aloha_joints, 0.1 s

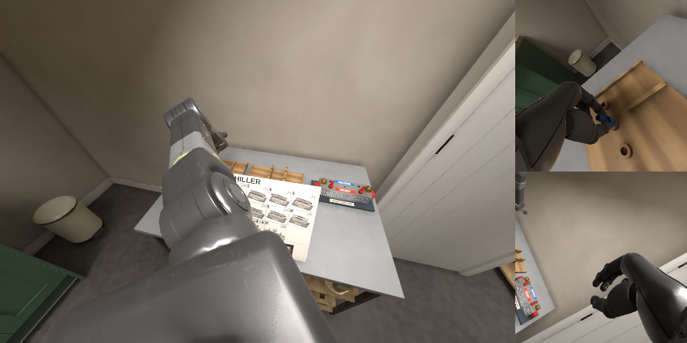R joints 100 44 -69 95 -52 46 133, 479 -29 582, 39 55 -74, -9 82 56, 14, tips 15 32 124, 24 61 126, 6 62 125, -10 40 66, -21 39 60. L joints 32 90 -99 55 91 -48 119, 39 821 57, 0 0 -100, 77 -64 0, 0, tips 15 -37 124, 17 -59 125, 6 -44 68, -10 -40 60, -21 -40 54. Torso joints 366. Base. Head 67 44. Camera 24 78 701, 27 66 -70, 92 -39 0
[0.559, 1.577, -1.723, 0.960, 1.583, -0.831, 2.070, 0.00, 0.015, -0.037, 0.124, 0.017, -0.059, 0.125, 0.006, -0.044, 0.068, -0.010, -0.040, 0.060, -0.021, -0.040, 0.054, 1.744, 0.759, -1.207, 1.652, -0.914, 0.799, 2.313, 0.14, 0.015, 0.032, 0.124, 0.024, 0.061, 0.126, 0.006, 0.062, 0.125, -0.010, 0.040, 0.066, -0.021, 0.039, 0.060, 0.366, 0.000, 0.000, 0.000, 1.172, 0.774]

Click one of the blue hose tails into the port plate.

[0.577, 1.627, -1.696, 1.013, 1.551, -0.864, 2.072, 0.00, 0.017, -0.053, 0.119, 0.019, -0.043, 0.119, 0.006, -0.044, 0.065, -0.010, -0.041, 0.058, -0.021, -0.040, 0.053, 1.744, 0.760, -1.206, 1.653, -0.914, 0.799, 2.313, 0.14, 0.015, 0.032, 0.124, 0.024, 0.061, 0.126, 0.006, 0.062, 0.125, -0.010, 0.041, 0.066, -0.021, 0.039, 0.060, 0.366, 0.000, 0.000, 0.000, 1.171, 0.774]
